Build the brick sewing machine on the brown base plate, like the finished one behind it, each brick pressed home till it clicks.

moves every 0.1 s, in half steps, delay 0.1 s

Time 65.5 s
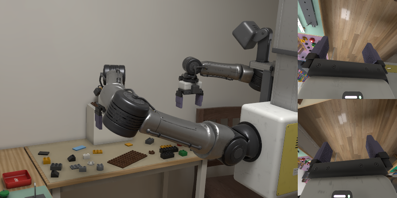C514 R550605659500600500587500549094e631569666 L474602568500600500587500549094e489566488

hold
B504500500
B513500500
B526500500
B538500500
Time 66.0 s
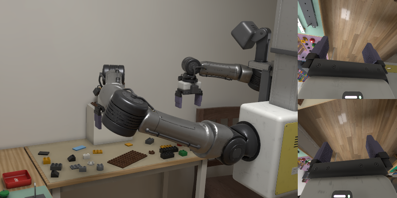C514 R549605662500600500587500549094e630569668 L472602570500600500587500549094e488566490

B549500500
B557500501
B563500501
B566500500
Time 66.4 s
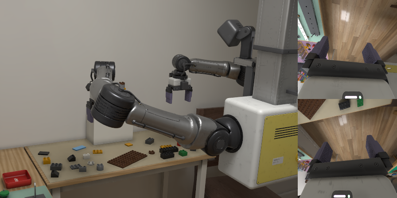C514 R538605680500600500587500549094e621569685 L462602589500600500587500549094e479566507

B565500500
B561500500
B555500501
B547500500
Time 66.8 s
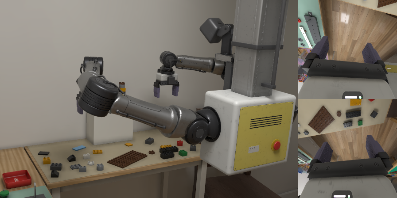C514 R525604704500600500587500549094e607569709 L448602613500600500587500549094e465566531

B537500500
B524500500
B511500500
hold
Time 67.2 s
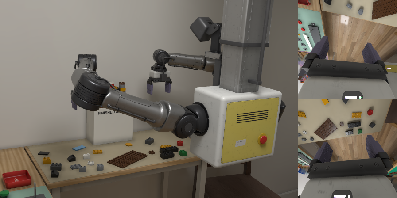C514 R518604717500600500587500549094e599570723 L441602625500600500587500549094e457566545

hold
hold
hold
hold
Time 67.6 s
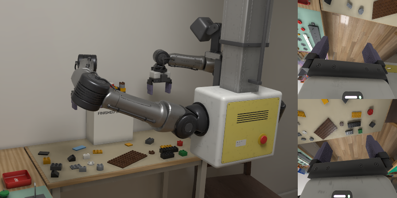C514 R518605716500600500587500549094e599569723 L442602625500600500587500549094e457566545

hold
L500512500
L500526500500502500500
L497546505500512500500
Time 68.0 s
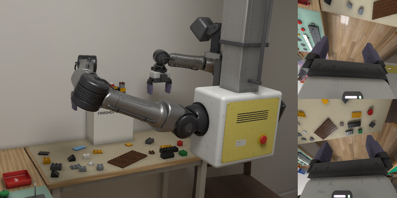C514 R518605716500600500587500549094e599569723 L441604625500600500587500549094e457567545

L493566511500528500460
L485586521500552500460
L478598530500574500460
L472608538500586500460
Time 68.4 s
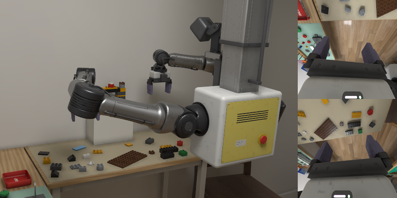C514 R518605716500600500587500549094e599569723 L439619628500600500597500523086e454574547

L469616543500590500463
L465618544500592500500
L465616544502594499500
L467610543502594499500
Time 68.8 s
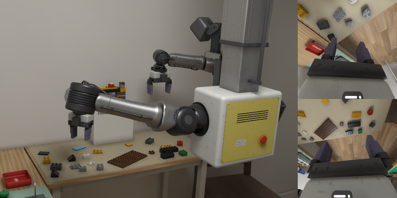C514 R518605716500600500587500549094e599569723 L433643637501600499591499459050e449575558

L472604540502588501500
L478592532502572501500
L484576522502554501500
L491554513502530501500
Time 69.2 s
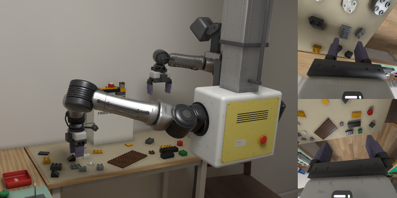C514 R518605716500600500587500549094e599569723 L427664644501600500553499415045e445577574

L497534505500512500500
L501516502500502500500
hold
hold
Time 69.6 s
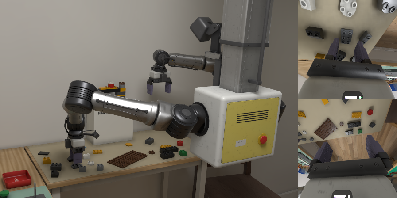C514 R518605716500600500587500549094e599569723 L427671645500600500545500411045e443580579

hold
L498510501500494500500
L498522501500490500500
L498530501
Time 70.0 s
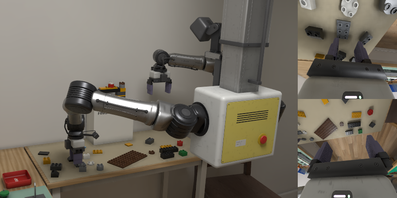C514 R518605716500600500587500549094e599569723 L426672645500600500547500412045e443580579

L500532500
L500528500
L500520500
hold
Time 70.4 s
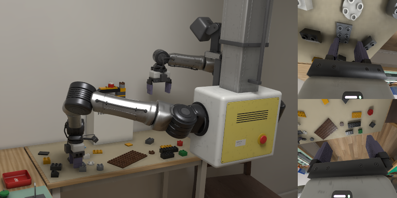C514 R518604716500600500587500549094e599569723 L426676646500600501549501413044e443582582

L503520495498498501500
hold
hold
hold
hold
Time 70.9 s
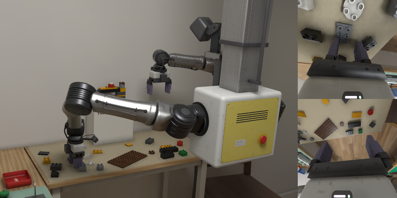C514 R518605716500600500587500549094e599570723 L426677646500600502549502413044e443582581

hold
L503510495
L503500495
L503490497
L501480498
L500480500
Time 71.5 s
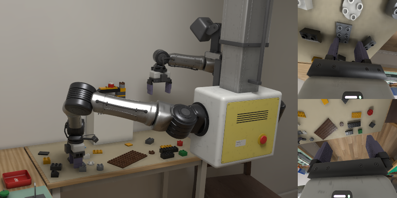C514 R518605716500600500587500549094e599570723 L426676645500600501549501413045e443582581

L498488501
L500496500
hold
hold
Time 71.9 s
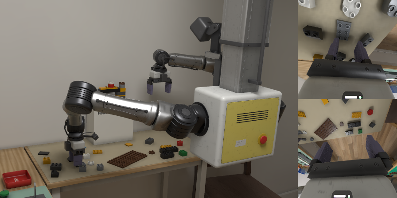C514 R518604716500600500587500549094e599569723 L426673645500600500549500413045e443580580

hold
L505500511
L513502523
L517502528
L516504525
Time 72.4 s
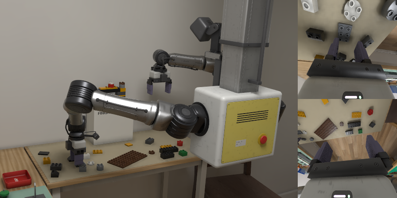C514 R518605716500600500587500549094e599569723 L428673647500600500549500413045e443580582

L513508521
L509516516500498500500
L505520509
L501522502e501500523
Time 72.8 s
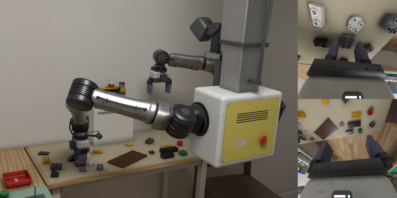C514 R518605716500600500587500549094e599569723 L430675652500600500550500413045e443580588

L499518498e502494520
L500512500e502494514
Le500500508
hold
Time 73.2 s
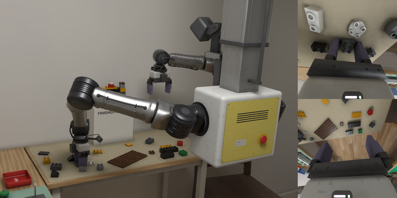C514 R518605716500600500587500549094e599569723 L431679652500600500550500413045e444579592

hold
L498500501500500500460
L498500501500500500460
L500500500500500500460
L500500500500500500460
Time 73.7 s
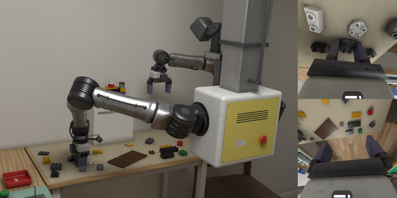C514 R518605716500600500587500549094e599569723 L430679652500600500550500413037e444579592

hold
L500500500
hold
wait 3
L502476499
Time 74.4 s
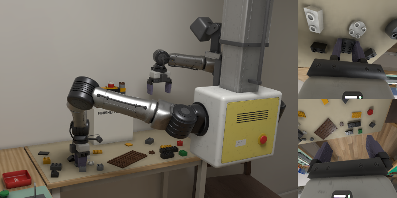C514 R518605716500600500587500549094e599569723 L430679652500600500550500413031e444579592

L505448496
L521424485500498500500
L541414471499494498500
L564406456499490498500
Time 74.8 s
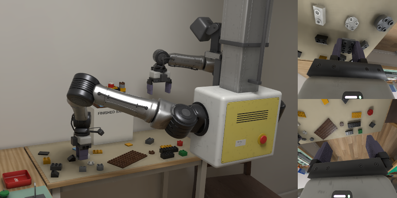C514 R518605716500600500587500549094e599569723 L433667650500600501551501414031e444575586

L576410446498488501500e522466412
L566432455498490501500e519476432
L545456470498494499500e513488454
L523478485e506496477
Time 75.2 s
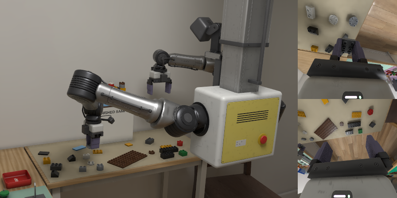C514 R518605716500600500587500549094e599570723 L447651641499600500557501418031e448568569

Le502498493
hold
hold
hold
hold
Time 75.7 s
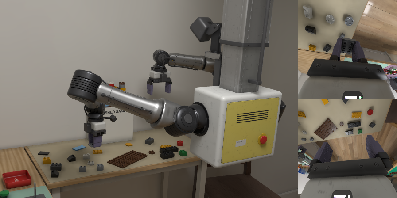C514 R518605716500600500587500549094e599570723 L449649640500600500558500418031e449567566

L499500496502498499500
L497500490500494500500
L496500487500492500500
L493500483500490500500
L492502480500488500500
